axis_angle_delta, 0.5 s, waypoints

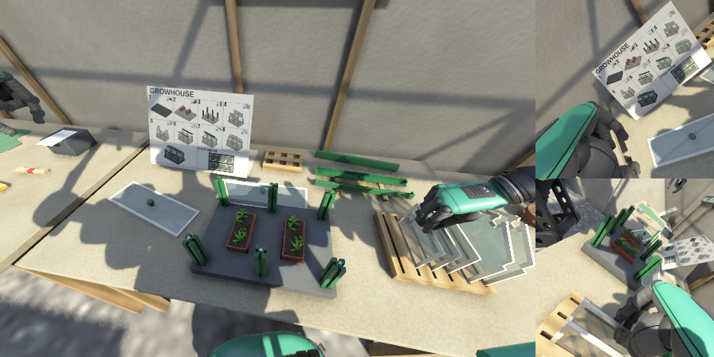R 333 -424 113, 3 11 -99, 23 97 12, 0, tips 15 39 124, 24 53 126, 6 53 125, -10 40 61, -21 39 56. L 520 440 318, 0 0 -100, -94 34 0, 19, tips 15 -23 124, 15 -70 125, 7 -44 74, -10 -40 66, -21 -39 59. Base. Head -6 37. Camera 144 -9 492, 71 -8 -70, -10 -100 1

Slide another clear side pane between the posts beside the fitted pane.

right position: 0.2 0.1 2.4; rotation: -0.47 0.06 -0.88 0.6; thumb: 0.2 1.9 -0.8; index: -0.3 -1.2 -0.5; middle: -0.1 -0.8 -0.4; ring: 0.0 0.1 -0.4; little: 0.0 0.1 -0.3
left position: 0.0 0.0 0.0; gripper: 1.9; thumb: 0.0 0.0 -0.1; index: 0.0 0.0 0.0; middle: 0.0 0.0 0.0; ring: 0.0 0.0 0.0; little: 0.1 0.1 0.0
base: 0.0 0.0 0.0
head: 0.1 0.0
